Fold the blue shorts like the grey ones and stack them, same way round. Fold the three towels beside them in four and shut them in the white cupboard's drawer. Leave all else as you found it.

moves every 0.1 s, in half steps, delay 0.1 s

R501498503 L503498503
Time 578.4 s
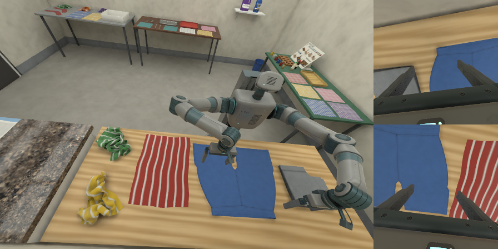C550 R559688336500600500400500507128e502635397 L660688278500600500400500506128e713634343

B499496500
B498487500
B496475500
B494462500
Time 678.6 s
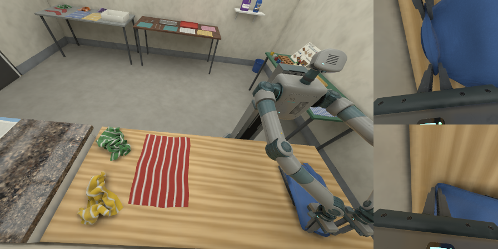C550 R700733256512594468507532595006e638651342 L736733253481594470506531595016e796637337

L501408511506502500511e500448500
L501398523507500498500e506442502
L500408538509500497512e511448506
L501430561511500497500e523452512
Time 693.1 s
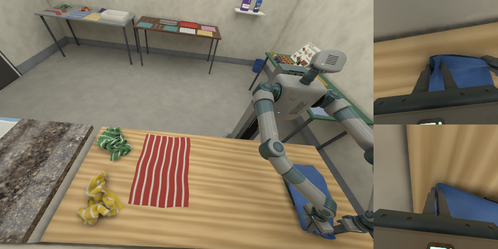C550 R700733256526592469506530595006e631654343 L734736253489598485401490508023e782643334

L488502505500502506490
L486502504499502508490
L486504504499502508494
L486502504
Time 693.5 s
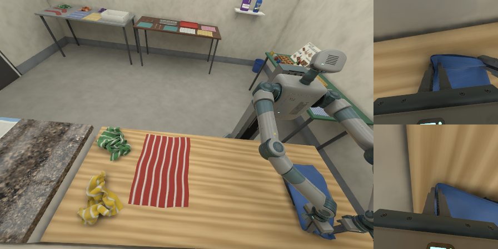C550 R700733256526592469506530595006e631654343 L732736253486598485401487509009e782644334

L486502504501500504500
hold
L489502503
hold
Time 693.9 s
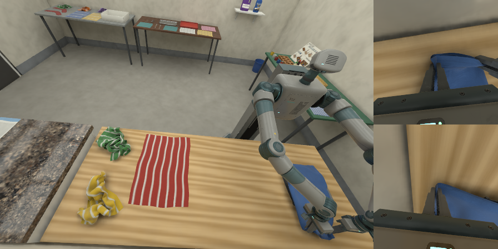C550 R700733256526592469506530595006e631654343 L731736253483598485402485509008e783645334

hold
L495504503
hold
hold
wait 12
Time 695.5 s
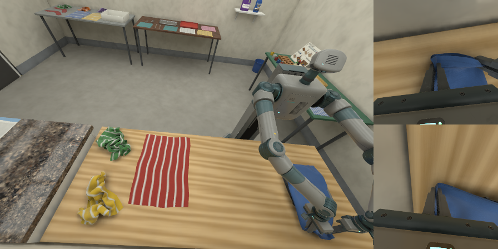C550 R700733256526592469506531595006e631654343 L730736253483598486402484509008e782645334

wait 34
R499492502 L496494505
R499484502 L496484505
R499470502498500499500 L498468506497500501500
R499460504497500501500 L499452504
R499452504 L500440506495502503500
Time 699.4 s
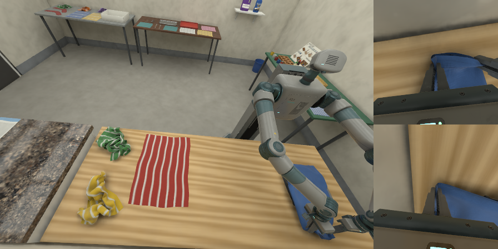C550 R700731256526591469506531595006e630653343 L730734253483597485402484509008e783644334

R501450504497500501500 L502438507
R501450503496502501500 L502438507e512464502
R501448503 L500440506497502501500
R501448504495502503500 L501438504497500501500
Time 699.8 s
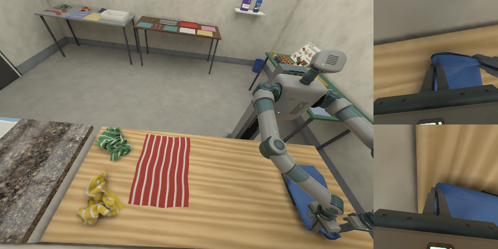C550 R700723256525591467507533594006e628649343 L730725254482597483402484510007e788638335

R498446506 L500440506496500501500
R501444504495500503500 L501438504495500503500
R499444504494500500500 L500438506493500502500
R499444504494500500500 L501438504
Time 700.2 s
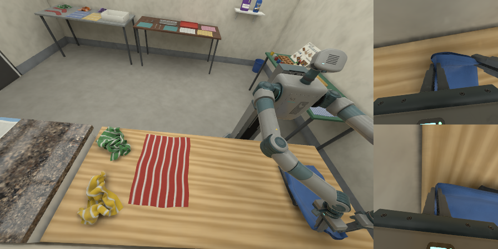C550 R700716256523591465507535594006e627643342 L731716254482597482402483510007e791632335

R497442503494500500500 L499438504494500500500
R499442504494500500500 L498440506494500500500e507466504
R499440504494500500500 L498438506494500500500
R501440504494500500500 L500440506494500500500
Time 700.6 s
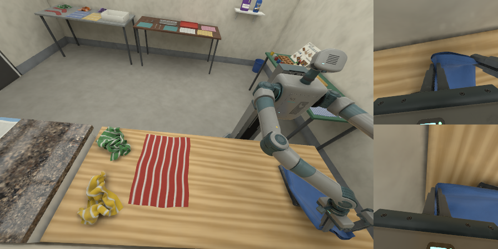C550 R700708256523589462507538592006e624639343 L731707255481596478402483511007e794626337

R500440506494500500500 L501438504494500500500
R500438506492500499500 L501440504494500500500
R498438506492500499500 L499438504493502502500
R498436506 L498438506493500502500
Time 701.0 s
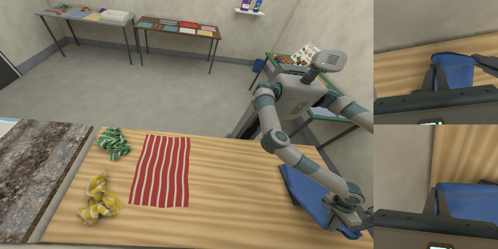C550 R700698257523588458507541591006e622634343 L731698255481595475402483511007e797620338

R499436504494500500500 L498438506494500500500e504468508
R501440504494500500500 L501442504494500500500e502468507
R501444504494500500500 L499450504494500500500
R499454504 L499458504
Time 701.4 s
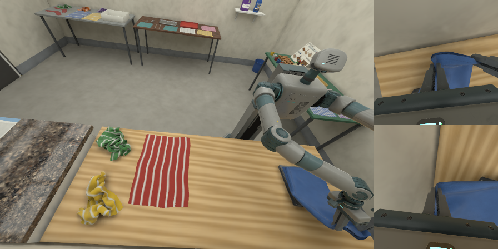C550 R700689257523586455507544589006e620628344 L731689255480594471402483512007e799615340

R499466504496500501500 L499468504
R499478504 L499478504498500499500
hold
hold
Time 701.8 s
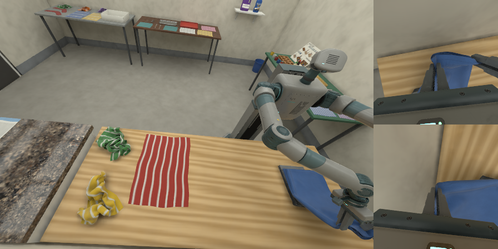C550 R700683257523585453506547588006e619625344 L731683255480593469402483512007e800611341

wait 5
L501496504
hold
hold
hold
R499492502 L501492503
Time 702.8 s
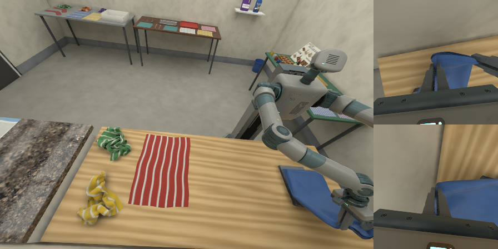C550 R700683257523585453506547588006e619625344 L731683256480593469402484513007e800611341

R502484501498500499500 L502484501498500499500
R504474499496500501500 L505474497497500501500
R508466501 L508466496496500501500
R509462499496500501500 L511462497
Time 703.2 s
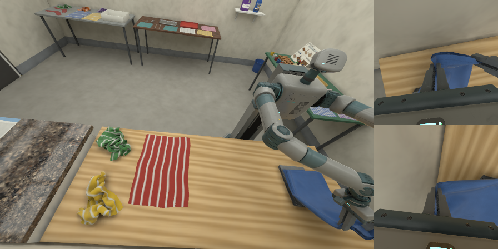C550 R701680257523585452506548588006e620624344 L731681255480593469402484513007e800610341

R511460499496500501500 L511460497496500501500
R509462499 L509462497
R507466498496500501500 L508464496
R506474500 L505470497498500499500
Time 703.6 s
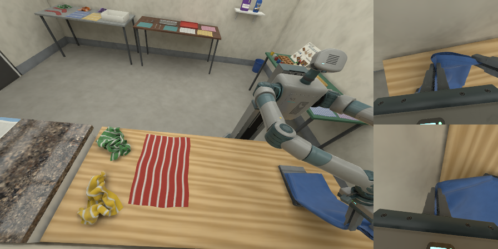C550 R702675256522584451506549587006e621621344 L733675254480592467402483513007e802608342

R504480499 L504476499
R502486501 L502484501498500499500
L501490503
hold
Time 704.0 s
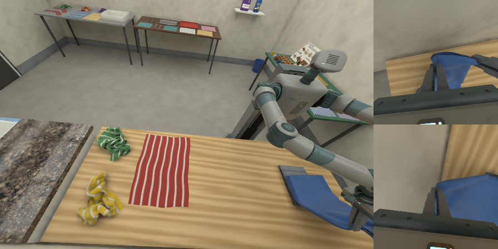C550 R703672256522584450506550586006e622620344 L734672254480592466402484513007e802607342

hold
R501498511498500499500 L499498510498500499500
R500498519496500499500 L498500518496500501500
R501500530494500500500 L501502530494500500500e522492511
